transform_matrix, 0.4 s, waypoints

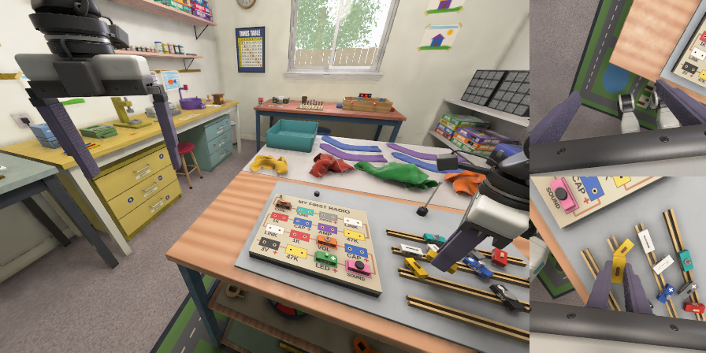R 287 -422 97, 4 1 -100, 42 -91 1, 19. L 487 147 277, 0 0 -100, 0 -100 0, 128. Base. Camera 157 -20 430, 83 -19 -53, -22 -97 0
right matrix: 0.906 0.422 0.042 0.287 0.422 -0.907 0.005 -0.422 0.040 0.013 -0.999 0.097; gripper: 0.019
left matrix: 1.000 0.000 0.002 0.487 0.000 -1.000 0.001 0.147 0.002 -0.001 -1.000 0.277; gripper: 0.128
base: 0.000 0.000 0.000

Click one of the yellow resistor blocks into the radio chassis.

right matrix: 0.673 0.740 0.012 0.383 0.740 -0.673 0.004 -0.362 0.011 0.006 -1.000 0.097; gripper: 0.000
left matrix: 1.000 0.001 0.001 0.486 0.001 -1.000 0.000 0.147 0.001 0.000 -1.000 0.277
